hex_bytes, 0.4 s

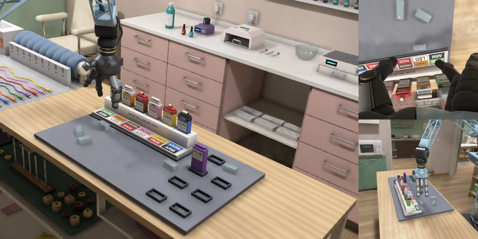R -228 694 1554, -1 100 1, -59 -1 81, 97, tips 0 -66 176, 30 123 159, 0 55 178, -30 124 157. Camera 1692, 3 44 90, 100 -8 0

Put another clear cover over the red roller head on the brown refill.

838848A918088176EF8418008828028008008008007B17FF800800800
